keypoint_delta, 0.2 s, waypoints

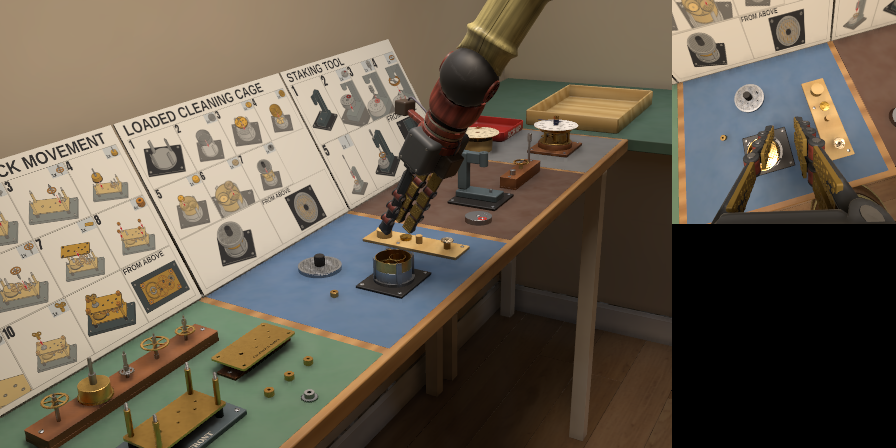R 76 474 1218, -36 88 33, 73 4 69, 32. Base. Camera 562, -2 37 93, 100 5 0

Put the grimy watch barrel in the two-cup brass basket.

R494495531521511491519512479 B500500500
